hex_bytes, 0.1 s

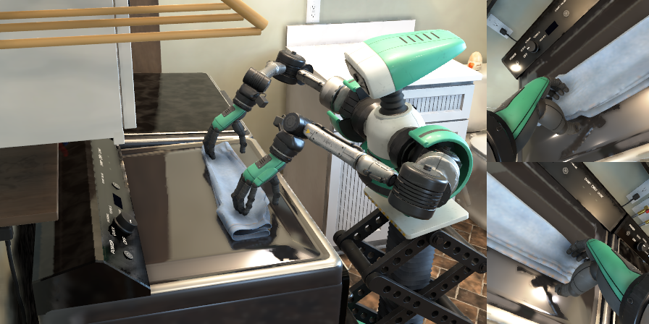R -36 747 1654, 8 100 1, -96 8 -28, 74, tips 15 5 124, 21 93 125, 4 95 125, -12 90 122, -28 89 109. L 45 748 1350, 7 100 2, 96 -7 26, 74, tips 15 -5 124, 21 -94 125, 4 -94 125, -13 -89 122, -27 -88 109. Base. Camera 1734, 0 43 90, 100 -1 0

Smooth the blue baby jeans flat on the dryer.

8037E98008008008004D58008008008008008008007E9801800800800800800800800811801800800800504800800800800811806800818804800800800800800800800800800
